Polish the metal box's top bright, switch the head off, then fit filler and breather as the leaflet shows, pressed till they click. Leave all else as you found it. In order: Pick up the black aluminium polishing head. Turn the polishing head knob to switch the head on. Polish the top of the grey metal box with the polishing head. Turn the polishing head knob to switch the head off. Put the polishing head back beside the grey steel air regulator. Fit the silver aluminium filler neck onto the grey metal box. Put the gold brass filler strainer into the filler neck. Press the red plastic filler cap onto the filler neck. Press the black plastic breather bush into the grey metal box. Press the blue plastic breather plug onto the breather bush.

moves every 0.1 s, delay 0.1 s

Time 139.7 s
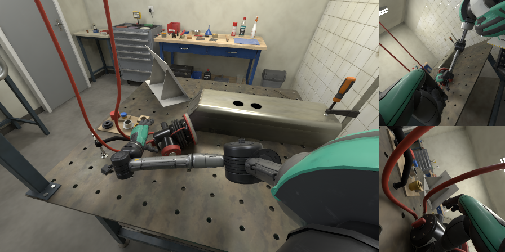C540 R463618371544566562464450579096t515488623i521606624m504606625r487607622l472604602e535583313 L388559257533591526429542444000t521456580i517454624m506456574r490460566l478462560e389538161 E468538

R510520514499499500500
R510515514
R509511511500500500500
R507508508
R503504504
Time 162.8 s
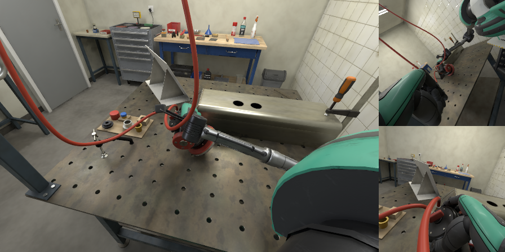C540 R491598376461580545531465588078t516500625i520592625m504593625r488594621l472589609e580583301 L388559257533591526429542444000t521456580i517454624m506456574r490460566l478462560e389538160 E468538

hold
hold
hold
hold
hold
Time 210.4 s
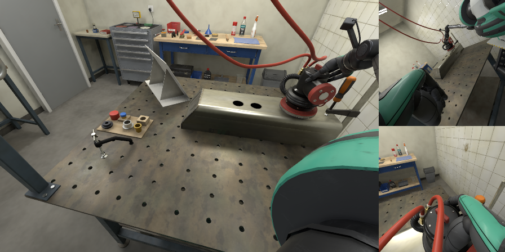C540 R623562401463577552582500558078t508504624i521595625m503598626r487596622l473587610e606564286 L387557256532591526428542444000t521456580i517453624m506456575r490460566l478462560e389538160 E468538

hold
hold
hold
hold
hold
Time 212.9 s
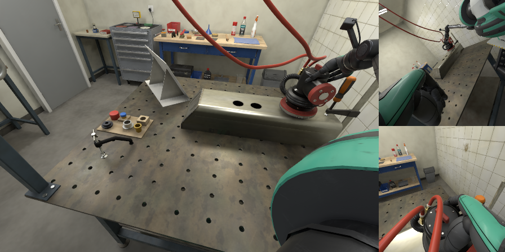C540 R623562401463577552582500558078t508504624i521595625m503598626r487596622l473587610e606564286 L387557256532591526428542444000t521456580i517453624m506456575r490460566l478462560e389538160 E468538

hold
hold
hold
hold
hold
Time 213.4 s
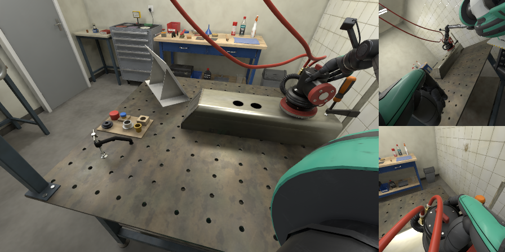C540 R623562401463577552582500558078t508504624i521595625m503598626r487596622l473587610e606564286 L387557256532591526428542444000t521456580i517453624m506456575r490460566l478462560e389538160 E468538

hold
hold
hold
hold
hold
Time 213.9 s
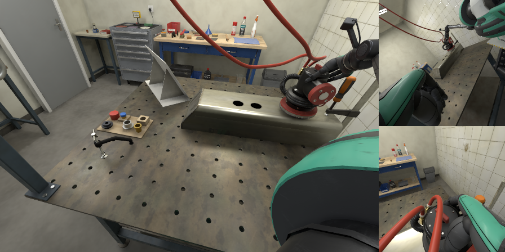C540 R623562401463577552582500558078t508504624i521595625m503598626r487596622l473587610e606564286 L387557256532591526428542444000t521456580i517453624m506456575r490460566l478462560e389538160 E468538

hold
R499493495
R499496494
R500498492
R500499491
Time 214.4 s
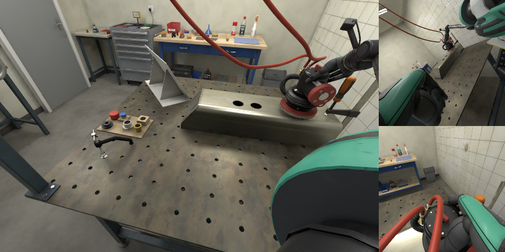C540 R623563401463577552582500558078t508504624i521595625m503598626r487596622l473587610e606565286 L387557256532591526428542444000t521456580i517453624m506456575r490460566l478462560e389538160 E468538

R500499492
R499499494
R499499496
R499500496
R498501497500499500500
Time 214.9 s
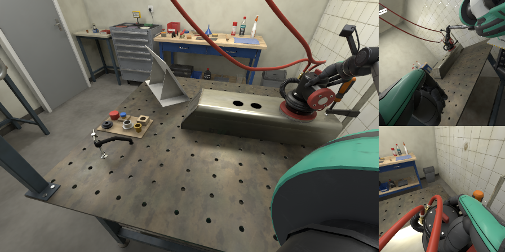C540 R623566399463577552582500558078t509504624i521596625m503598626r487596622l473587610e605568284 L387557256532591526428542444000t521456580i517453624m506456575r490460566l478462560e389538160 E468538

R495502498
R492503499499499500500
R490503500500498500500t505560480i500469499r501495500
R491504500
R491505501500498499500t501560480r501495500
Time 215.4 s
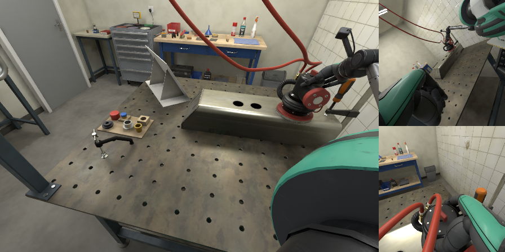C540 R620567400462577552581500559078t515504624i521596625m503597625r487595622l473587610e605569285 L387557257532591527429542444000t521456580i517453624m506456575r490460566l478462560e389538160 E468538

R492505501
R491505501500498500500t498560480m502475497r501494500
R492505501500497500500
R492505502t496560480
R492505502
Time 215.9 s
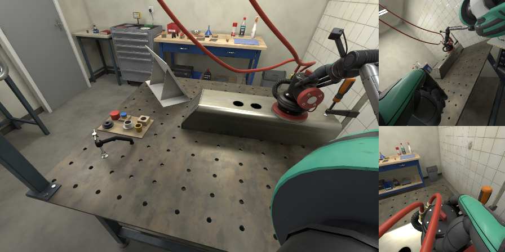C540 R615568401461577551579500561078t516504624i521596625m503597625r487594622l473587610e605569285 L387557257532591527429542444000t521456580i517453624m506456575r490460566l478462560e389538161 E468538

R491505502500497500500
R491505502t495560480r502493500
R492505502500497499500
R492506502
R492505502500497499500t494560480i500469500
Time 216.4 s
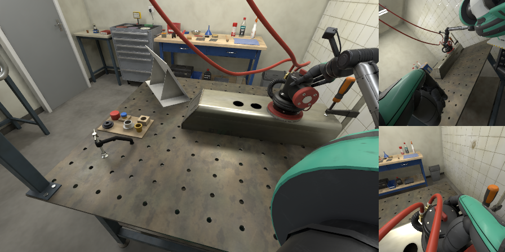C540 R611567402460577550578500563078t514504624i521596625m503597625r488595621l473587610e605569286 L387557257532591527429542444000t521456580i517453624m506456575r490460566l478462560e389538161 E468538

R492505502
R492505502500497499500
R492506502500497499500
R492506502500497499500
R492506502500497498500
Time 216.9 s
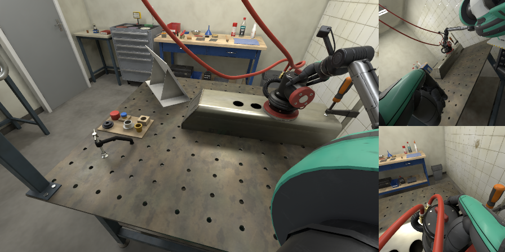C540 R606567403458576549576501565077t509505624i522596625m504598625r488596621l473587610e605568287 L387557257532591527429542444000t521456580i517453624m506456575r490460566l478462560e389538161 E468538

R492506502
R491506503501498498500t499559481m502474498
R491506503501497498500
R492505503
R492506502500498499500
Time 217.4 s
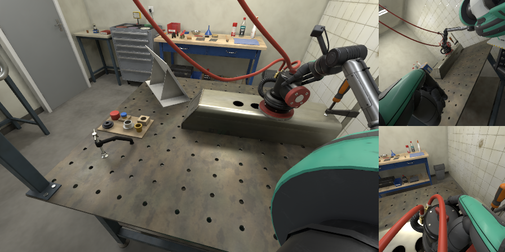C540 R601567404456576547574501567077t506505623i523596625m505598625r489597621l473587610e605568288 L387557257532591527429542444000t521456580i517453624m506456575r490460566l478462560e389538161 E468538

R491506502500498499500
R491505503501497498500
R492505504t503558481r501490501
R492505503501498498500
R492505502501498498500t505558481m500473497l500501500
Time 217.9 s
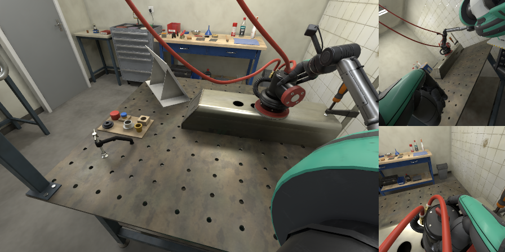C540 R596566405455576546572502569077t505505623i523596625m506598625r489597621l473587610e605567289 L387557257532591527429542444000t521456580i517453624m506456575r490460566l478462560e389538161 E468538

R491505502501498498500
R491505503501497498500
R492505503t506559482r500491501
R492504502
R491505502501498499500
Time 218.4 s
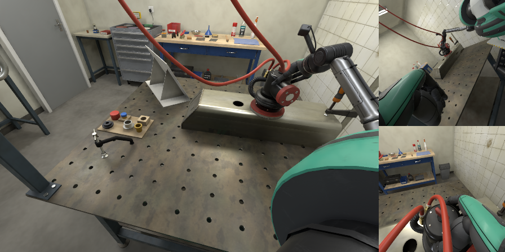C540 R591567406454577545571501571077t506504623i523595625m506598625r489596621l473588610e604566290 L387557257532591527429542444000t521456580i517453624m506456575r490460566l478462560e389538161 E468538

R491505503501497499500t506560481i498471499m500475497r500492501
R492504503
R492504503500498498500
R491504502
R491504502501497499500
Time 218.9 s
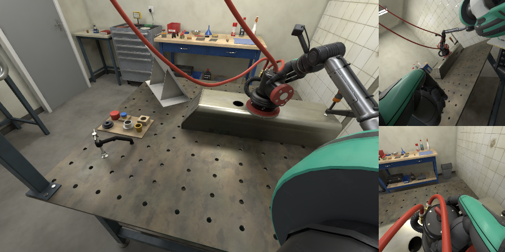C540 R586567407453577543569501572078t509504624i523595625m505597625r488595622l473588610e604565291 L387557257532591527429542444000t521456580i517453624m506456575r490460566l478462560e389538161 E468538

R492504502
R492503502501497499500
R492504502
R492504502501497499500
R492504502
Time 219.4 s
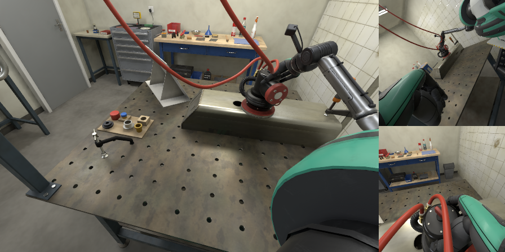C540 R581567408452577542567501574078t511504624i523595625m505597625r488595622l473588610e604564292 L387557257532591527429542444000t521456580i517453624m506456575r490460566l478462560e389538161 E468538

R492504502
R496504501501498499500
hold
Rt500560481m500475498r501493500
hold
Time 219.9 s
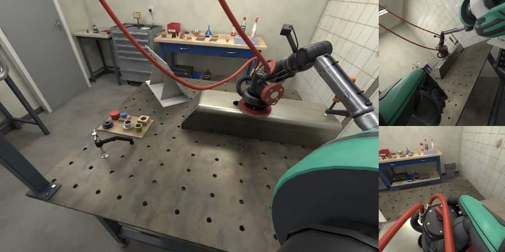C540 R578567409452577542566501575078t511504624i523596625m505597625r488595622l473588610e604563293 L387557257532591527429542444000t521456580i517453624m506456575r490460566l478462560e389538161 E468538

hold
R498505501
R494505502501497499500
R491504502
R491504503500497499500t509561480i498469499r500492501
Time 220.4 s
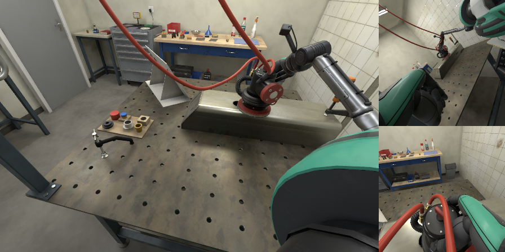C540 R577567409451577542566501576078t511504624i522595625m504597625r488595621l473588610e604563293 L387557257532591527429542444000t521456580i517453624m506456575r490460566l478462560e389538161 E468538

R492505503500497499500
R492504502501497499500
R491504502501497500500
R489504502
R487504501499497501500
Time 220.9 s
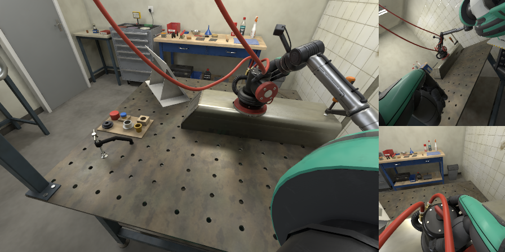C540 R573567410451577541564499577078t515505624i521597624m504598625r487594622l473588610e603562295 L387557257532591527428542444000t521456580i517453624m506456575r490460566l478462560e389538161 E468538

R486504501
R489504502499497501500t504561479m500474497
R491504502499497501500
R492505502
R491505502499498501500
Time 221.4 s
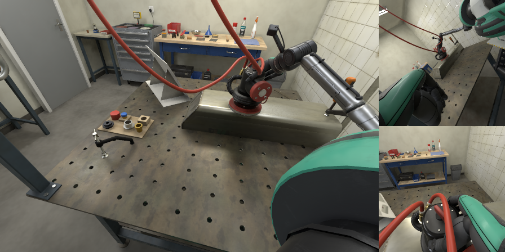C540 R567567411450577540561499579078t517504624i521596624m503597625r487594622l473588610e604560296 L387557257532591527429542444000t521456580i517453624m506456575r490460566l478462560e390538161 E468538

R490505502
R490505502498497501500
R490505502
R491505502499498501500 L500500501
R491505502498498501500
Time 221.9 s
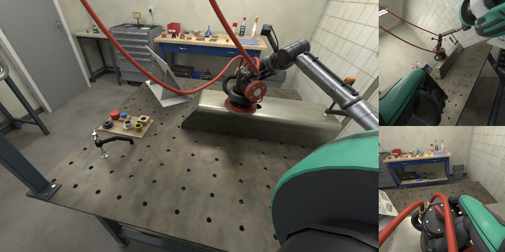C540 R562567412449577539559498581077t518504624i522596624m503597625r487594622l473588610e603557298 L387557257532591527429542444000t521456580i517453624m506456575r490460566l478462560e389538161 E468538

R490504502498497501500
R490504502
R490505502498498501500
R491504502498498501500
R491505502
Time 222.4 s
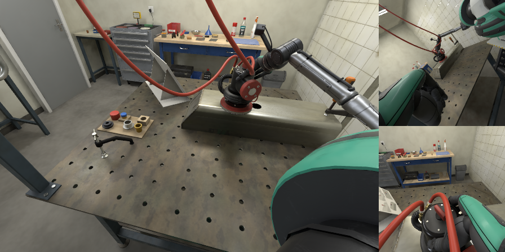C540 R557567413449577537557498582077t518504624i521596624m503597625r487594622l473588610e603554300 L387557257532591527429542444000t521456580i517453624m506456575r490460566l478462560e389538161 E468538

R491504502499498501500
R490504502499497502500
R490504502498497502500
R491504502498498501500
R491504502498498501500
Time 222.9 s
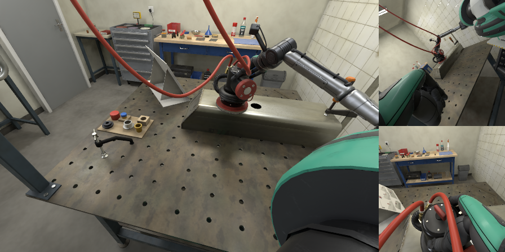C540 R552567414447577536555498584077t518504624i521596624m503597625r487594622l473588610e602551302 L387557257532591527428542444000t521456580i517453624m506456575r490460566l478462560e389538161 E468538

R490504502498497501500
R490505502
R490504502498498501500
R490504502498498501500
R490504502499497501500
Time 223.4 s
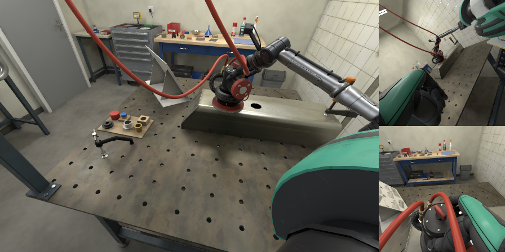C540 R548567415447577535553498585077t518504624i521596624m503597625r487594622l473588610e601550304 L387557257532591527428542444000t521456580i517453624m506456575r490460566l478462560e389538161 E468538

R490505502
R490505502498498501500
R490505502498497501500
R490505502
R490505502498498501500
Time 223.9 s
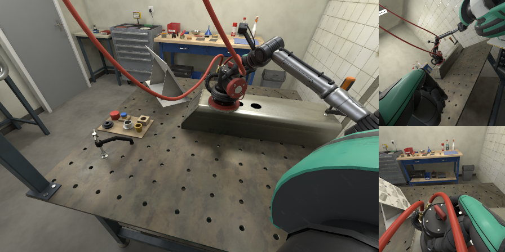C540 R543567417445577533550498586077t519504624i521596624m503597625r487593622l473588610e597553307 L387557257532591527429542444000t521456580i517453624m506456575r490460566l478462560e389538161 E468538

R489505502498498501500
R490505502498497501500
R489505502
R490505502498498501500
R489504502498497501500
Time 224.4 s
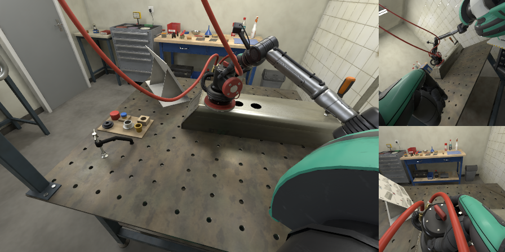C540 R539567417445577532548498588077t519504624i521596624m503597625r487594622l473588610e594556309 L387557257532591527429542444000t521456580i517453624m506456575r490460566l478462560e389538161 E468538

R490504502
R489504502
R489505502498498501500
R489504502498497501500
R490504502
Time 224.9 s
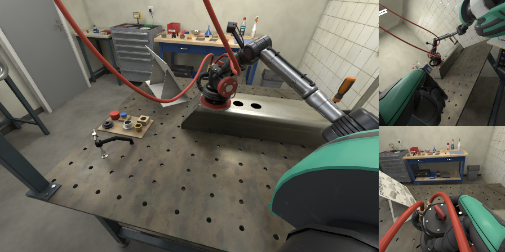C540 R533567418444577531546499589077t519504624i521596624m503597625r487594622l473588610e590558312 L387557257532591527428542444000t521456580i517453624m506456575r490460566l478462560e389538161 E468538

R488505502
R490505502
R492504502
R493504501
R495504501
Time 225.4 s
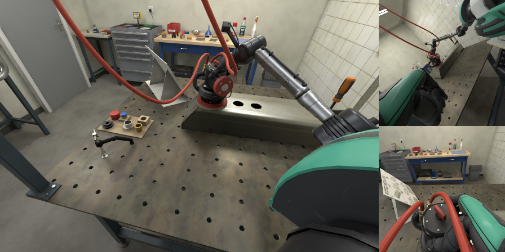C540 R529566419443577530545499589077t519504624i521596624m503597625r487594622l473588610e587559314 L387557257532591527429542444000t521456580i517453624m506456575r490460566l478462560e389538161 E468538

R496504501
R497504500
hold
hold
hold
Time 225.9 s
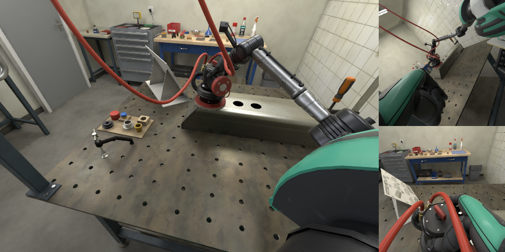C540 R528566420443577530545499589077t519504624i521596624m503597625r487594622l473588610e586560314 L387557257532591527429542444000t521456580i517453624m506456575r490460566l478462560e389538161 E468538

hold
R496504501
R494504501
R493504501
R494504501
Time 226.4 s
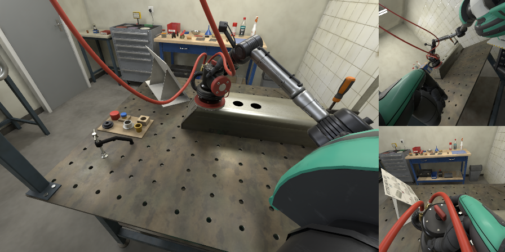C540 R526566420443577530545499589077t519504624i521596624m503597625r487594622l473588610e585560315 L387557257532591527428542444000t521456580i517453624m506456575r490460566l478462560e389538161 E468538

R494504501
R494504501
R494504501
R494504501
R495504502
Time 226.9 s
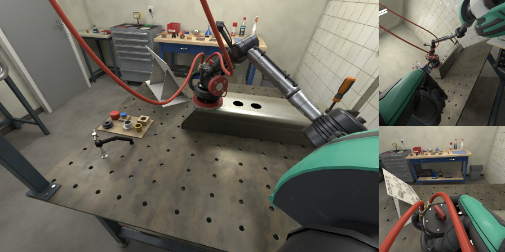C540 R524566420443577530545499589077t519504624i521596624m503597625r487594622l473588610e583561316 L387557257532591527428542444000t521456580i517453624m506456575r490460566l478462560e389538161 E468538

R497504503
R498504504
R499504504
R500504504
R500504505
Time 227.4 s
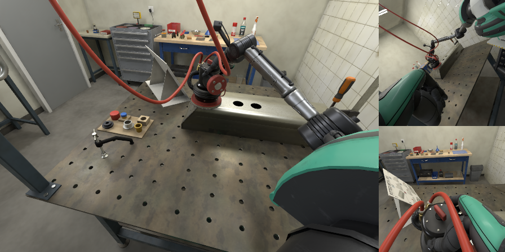C540 R523566422443577530545499589077t519504624i522596624m503597625r487594622l473588610e581561317 L387557257532591527429542444000t521456580i517453624m506456575r490460566l478462560e389538161 E468538

R500504505
R500504505
R500504505
R500504505
R500504505
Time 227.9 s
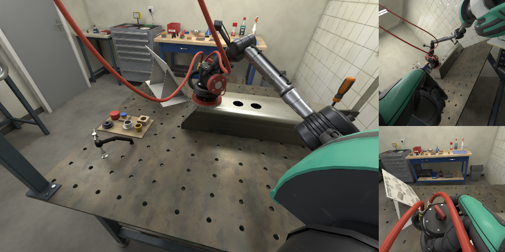C540 R524566425443577530545499589077t519504624i521596624m503597625r487594622l473588610e579561318 L387557257532591527429542444000t521456580i517453624m506456575r490460566l478462560e389538161 E468538

R500504505
R500504505
R500504506
R500504508
R500504509
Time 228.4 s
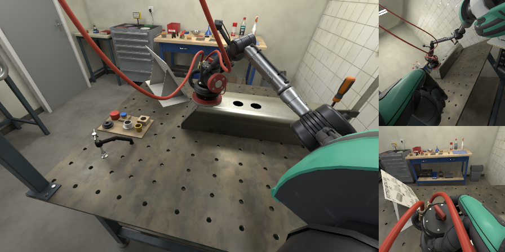C540 R524566428443577530545499589077t519504624i521596624m503597625r487594622l473588610e577561319 L387557257532591527429542444000t521456580i517453624m506456575r490460566l478462560e389538161 E468538

R500504509
R501504509
R501504509
R500504509
R501504509
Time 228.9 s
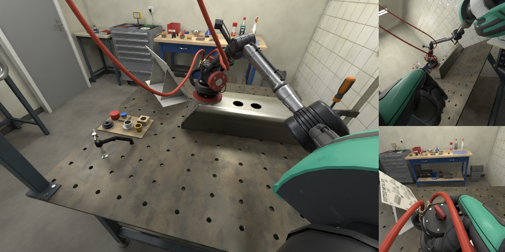C540 R525566432443577530545499589077t519505624i521597624m503597625r487594622l473588610e573560322 L387557257532591527429542444000t521456580i517453624m506456575r490460566l478462560e389538161 E468538

R501505508
R500504507
R500504506
R501504506
R500505505
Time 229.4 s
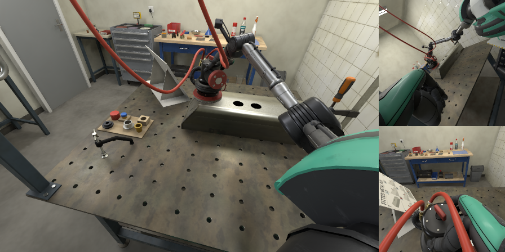C540 R526566436443577530545499589077t519504624i521596624m503597625r487594622l473588610e570558323 L387557257532591527429542444000t521456580i517453624m506456575r490460566l478462560e389538161 E468538

R500504505
R500504505
R500504505
R500505505
R500504505
